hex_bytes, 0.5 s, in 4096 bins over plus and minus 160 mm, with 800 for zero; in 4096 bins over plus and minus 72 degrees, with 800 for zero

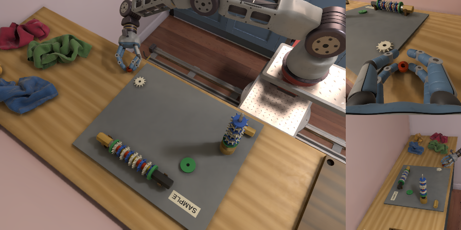R -227 821 689, -6 42 -90, -100 0 6, 15, tips 18 -16 146, 18 15 145, -18 18 146, -18 -19 146. Base. Camera 853, -3 88 47, 100 4 0

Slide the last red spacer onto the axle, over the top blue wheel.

B2562E84A82B8027E9E08800800800800800800800800800800800800800800800
